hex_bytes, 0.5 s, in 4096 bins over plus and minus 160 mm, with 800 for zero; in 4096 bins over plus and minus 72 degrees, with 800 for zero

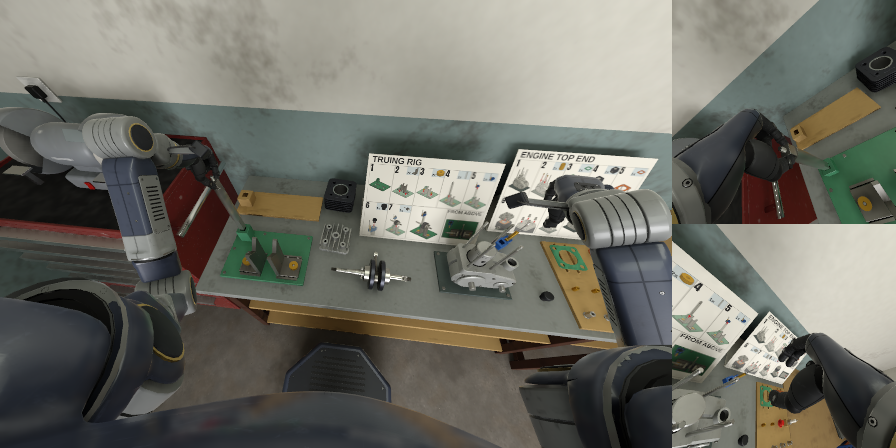R 476 391 305, 39 91 15, 40 -32 86, 47, tips 15 16 124, 24 78 125, 6 78 126, -10 40 66, -22 39 59. L -329 432 436, 0 100 0, -6 0 -100, 4, tips 15 -34 124, 16 -61 124, 6 -45 63, -10 -43 56, -22 -42 51. Base. Camera 730, 0 82 57, 100 0 0

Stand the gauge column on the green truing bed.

80080080080080080082D8008008008008008008008008008008008008008008007FE8028537FC8017E0FFF800800800800800800800800800800800800800800800800800800
